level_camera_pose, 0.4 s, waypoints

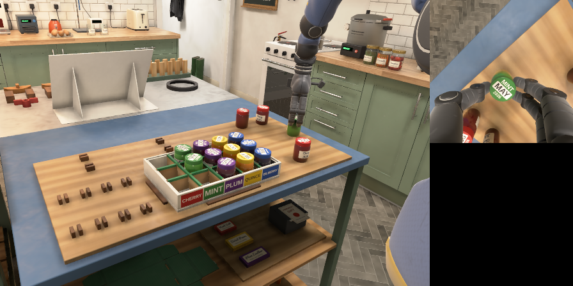R 329 445 1181, -1 100 0, -20 0 -98, 40, tips 0 -31 176, 15 33 178, -15 30 178. Base. Camera 525, 2 43 90, 100 -5 0
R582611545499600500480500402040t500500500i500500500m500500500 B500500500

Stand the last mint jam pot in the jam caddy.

R580596542500600500480500402025t500521493i500483495m500484495
